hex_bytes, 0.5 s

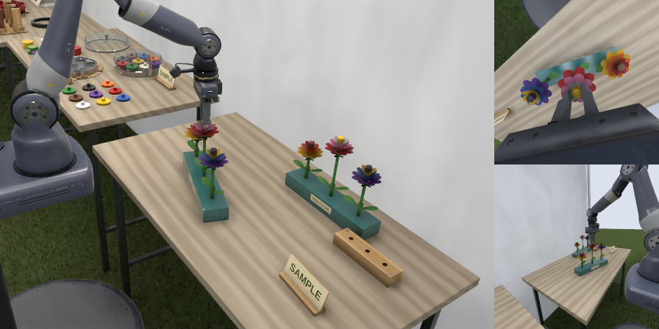R -83 626 1299, 1 100 0, -28 0 96, 23. Base. Camera 876, 3 51 86, 100 -6 0

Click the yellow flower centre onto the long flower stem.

7757FE5008008008006E6800800800
